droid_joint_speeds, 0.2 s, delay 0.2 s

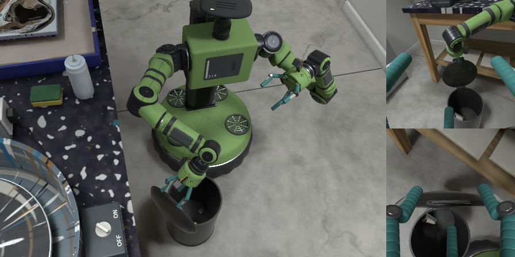R joints 112 33 -117 87 -103 94 73, 574 -301 642, 21 -56 -80, -43 -79 44, 77. L joints 58 40 -10 131 -89 71 34, 415 68 900, 43 -88 -18, -81 -47 36, 102. Torso joints 339. Camera 1040 -416 1825, -51 18 -84, 24 97 6

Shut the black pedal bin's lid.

[-0.08, -0.01, -0.02, -0.02, -0.05, -0.06, 0.04, 0.44, 0.00, 0.00, 0.00, 0.00, 0.00, 0.00, 0.00, 0.00, 0.000]
